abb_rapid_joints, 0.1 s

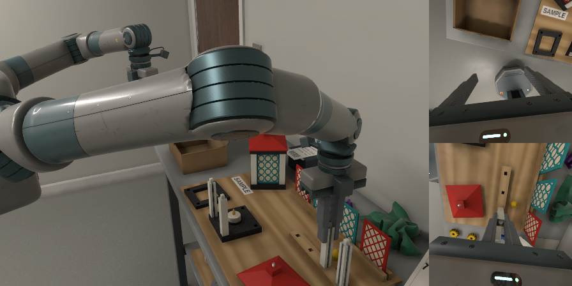R joints -53 120 29 88 -70 64 -56, 578 -565 113, 0 0 -100, 93 -36 0, 17. L joints 96 33 -82 112 -81 99 -100, 538 121 238, 0 0 -100, 0 -100 0, 128. Torso joints 702. Base. Camera -9 -923 633, 57 72 -40, 77 -64 -5
T_ROB_R: MoveAbsJ [-52.7,119.6,28.6,88.0,-69.5,64.0,-55.6], vmax, fine, tool0;
T_ROB_R: g_MoveTo 17.1;
T_ROB_L: MoveAbsJ [96.2,32.8,-81.9,112.0,-80.9,98.6,-99.7], vmax, fine, tool0;
T_ROB_L: g_MoveTo 128.0;
Set_torso [702.0];
Set_base [0.0,0.0,0.0];

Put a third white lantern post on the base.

T_ROB_R: MoveAbsJ [-49.8,121.9,28.1,91.1,-68.4,64.9,-46.4], vmax, fine, tool0;
T_ROB_R: g_MoveTo 0.2;
T_ROB_L: MoveAbsJ [96.2,32.9,-81.9,112.1,-80.9,98.6,-99.8], vmax, fine, tool0;
